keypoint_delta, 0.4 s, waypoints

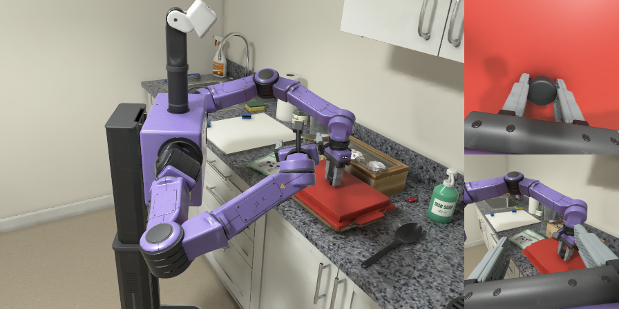R 199 481 1049, 17 7 98, 95 -29 -15, 94. L 370 722 1277, 0 100 0, -33 0 94, 38. Base. Camera 823, 1 45 89, 100 -3 0

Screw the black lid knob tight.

R500500500 L500499500495500514505500486 B500500500
